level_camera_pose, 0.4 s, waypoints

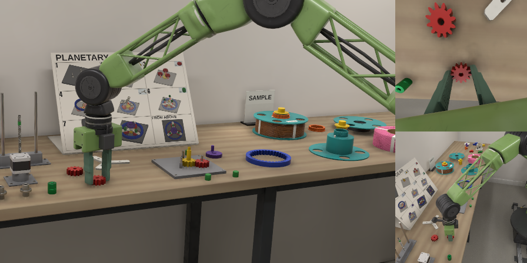R -217 517 1445, 0 100 0, 71 0 70, 39. Base. Camera 521, 1 25 97, 100 -6 0
R446629611500600500571500570039 B500500500

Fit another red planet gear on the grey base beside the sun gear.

R447626613500600500572500569000
